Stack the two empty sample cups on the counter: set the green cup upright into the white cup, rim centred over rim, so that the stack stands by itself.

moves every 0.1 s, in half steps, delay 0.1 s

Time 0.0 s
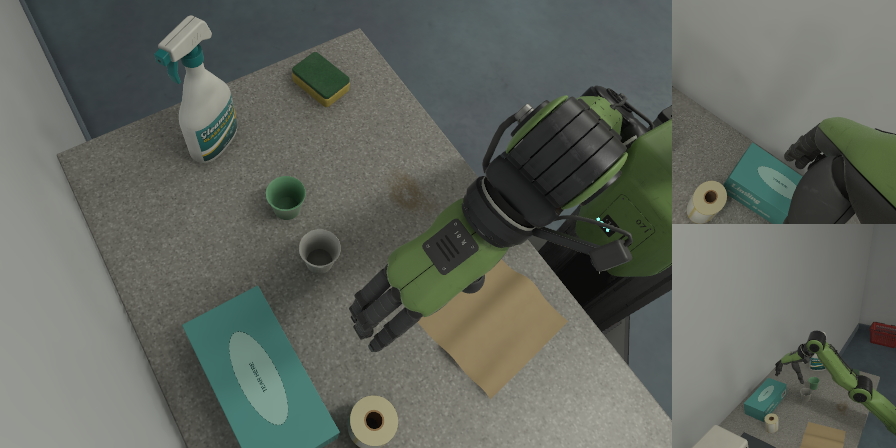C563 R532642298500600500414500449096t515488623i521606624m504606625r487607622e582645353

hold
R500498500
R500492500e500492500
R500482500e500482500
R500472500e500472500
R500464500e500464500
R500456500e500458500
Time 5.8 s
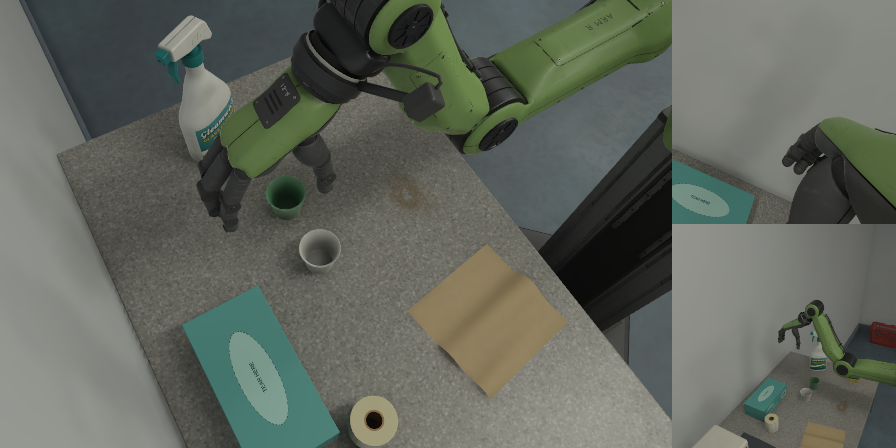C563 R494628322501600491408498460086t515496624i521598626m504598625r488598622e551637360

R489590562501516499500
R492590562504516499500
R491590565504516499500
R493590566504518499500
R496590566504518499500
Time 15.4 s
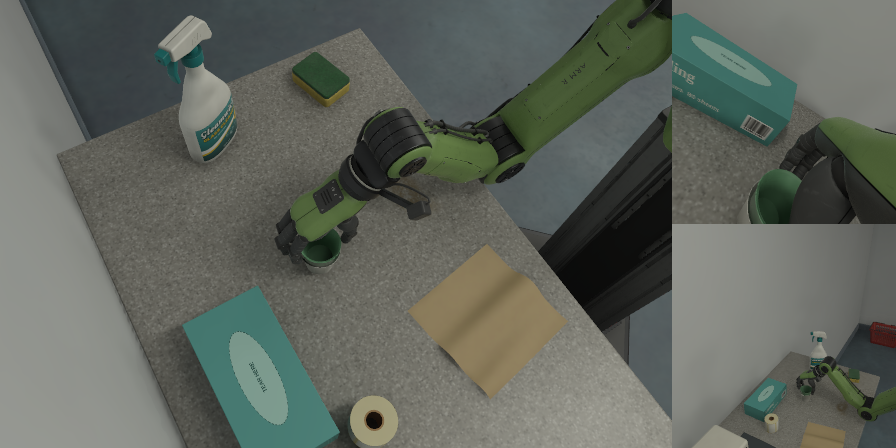C563 R506697341500600500408500462067t515507624i521588626m504589625r488583622e576694383

hold
hold
R500498500
R500484500
R500464500
R500438500
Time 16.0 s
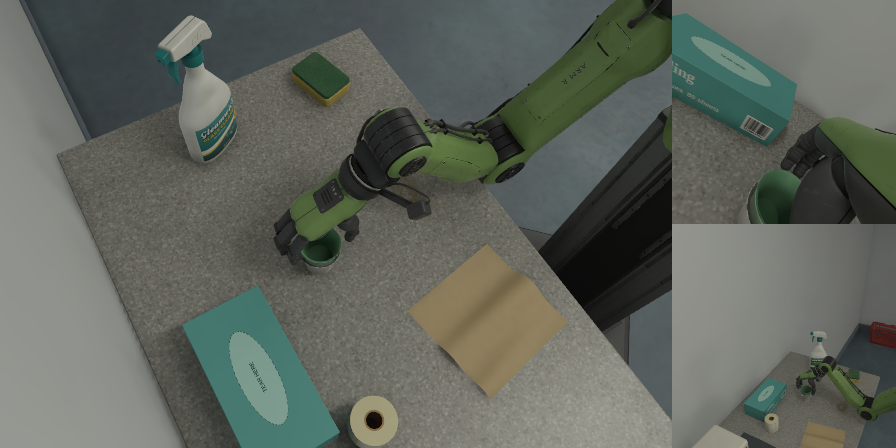C563 R506696341500600500408500462075t515502624i521592626m504592625r488593622e575693382

R504420502
R511410506500500500500
R519414509
R521434511498500504500
R518458508497498508500
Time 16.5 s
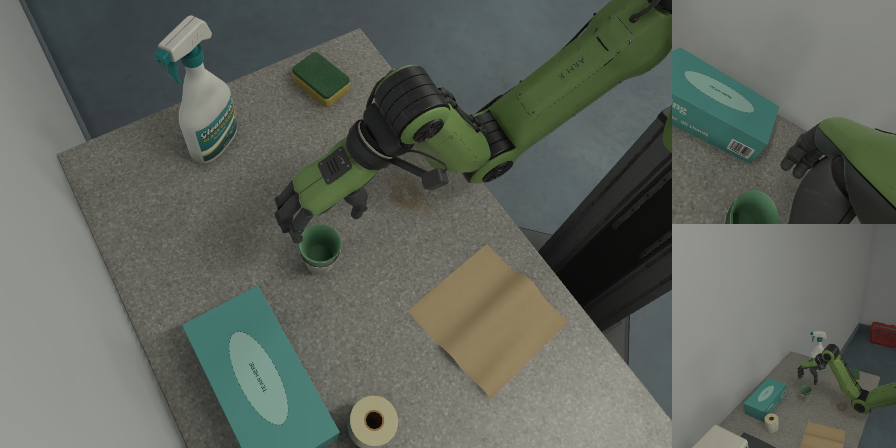C563 R508677342500600500407500462075t515502624i521592626m504592625r488593622e567685378

R510482505498498507500
hold
R500500500500500500500
hold
hold
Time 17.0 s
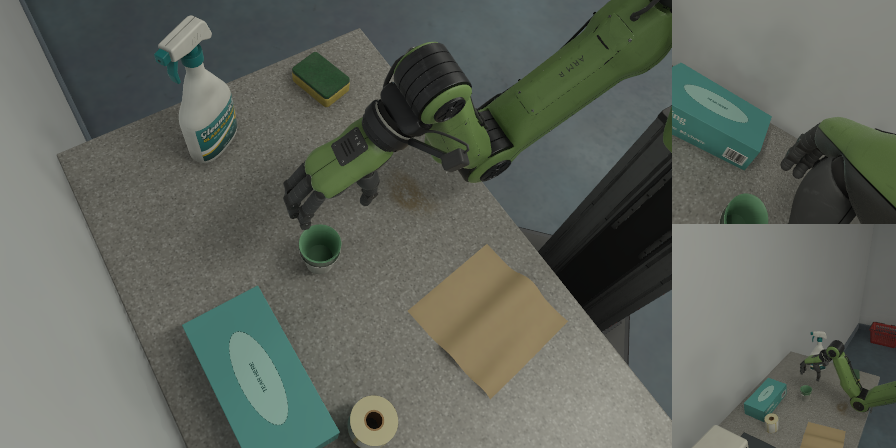C563 R510671343495600498408495461075t515502624i521592626m504592625r488593622e567684378

hold
hold
hold
hold
hold
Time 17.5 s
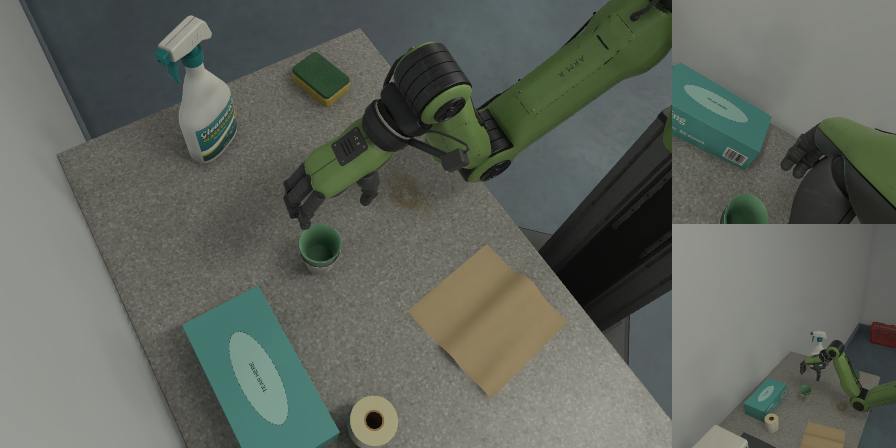C563 R510671343495600498408495461075t515502624i521592626m504592625r488593622e567684378

hold
hold
hold
hold
hold
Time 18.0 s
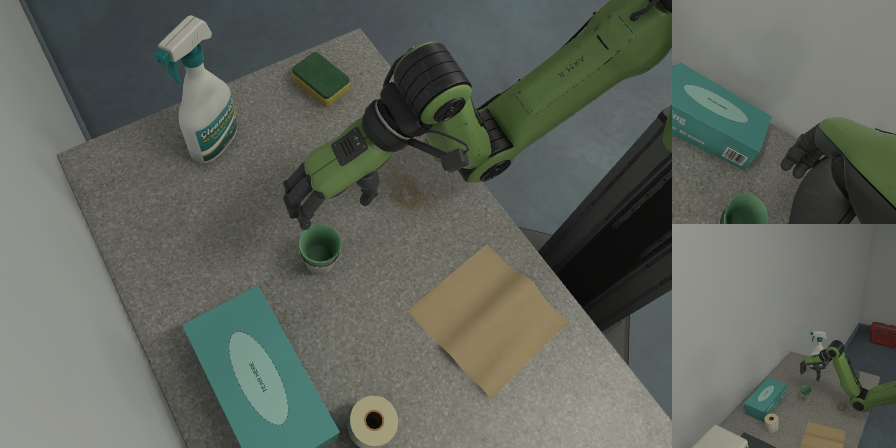C563 R510671343495600498408495461075t515502624i521592626m504592625r488593622e567684378

done
